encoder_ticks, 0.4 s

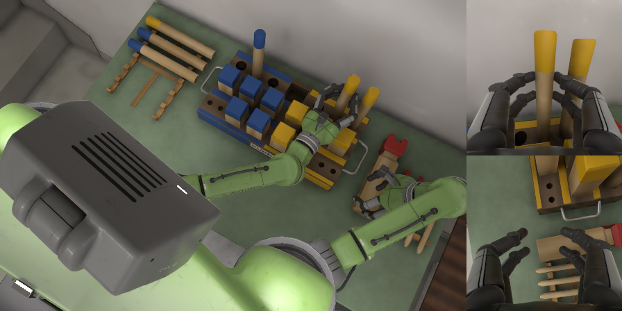R joints 34 -21 81 41 86 -150 45, 427 -317 120, 2 44 -90, 99 -16 -6, 52, tips 18 -34 146, 18 34 146, -18 34 146, -18 -34 146. L joints -48 6 13 72 80 45 -14, 608 -151 189, 99 -16 0, -16 -99 -1, 23, tips 19 20 146, 18 -20 146, -18 -19 146, -18 20 146. Torso joints 725. Base. Camera 50 -157 1199, 26 17 -95, 50 -87 -2
2434,1810,2971,2516,3029,341,2563,52,18,-34,146,18,34,146,-18,34,146,-18,-34,146,1505,2121,2195,2870,2963,2557,1883,23,19,20,146,18,-20,146,-18,-19,146,-18,20,146,725,0,0,2048

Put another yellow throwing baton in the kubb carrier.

2434,1810,2971,2516,3029,341,2563,52,18,-33,146,18,34,146,-18,34,146,-18,-33,146,1506,2129,2183,2858,2943,2556,1910,0,19,14,144,18,-10,143,-18,-10,143,-18,11,143,725,0,0,2048
